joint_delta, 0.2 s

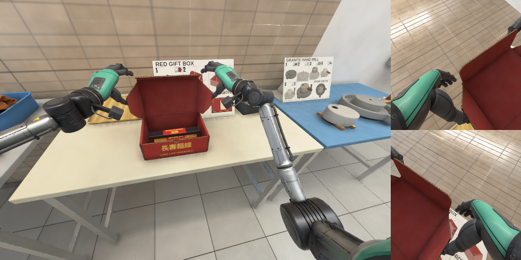R joints 36 19 -3 104 45 -41 -17, 676 -188 241, 74 30 -61, 56 24 79, 90, tips 18 -6 124, 21 98 125, 4 99 125, -12 100 122, -27 98 106. L joints 78 54 -73 106 -8 -29 84, 671 112 242, 75 -29 -60, -55 22 -80, 87, tips 19 4 125, 21 -98 125, 4 -99 125, -13 -99 121, -28 -99 105. Torso joints 212. Base. Head -12 32. Camera 159 -19 468, 73 -18 -66, -21 -98 3

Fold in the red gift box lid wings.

R499495500503489496509498t502501500i500500500m500500500r500500500l500502500 L505498496504509488495499t501500501i500500500m500500500r500500500l500500500 B500500500
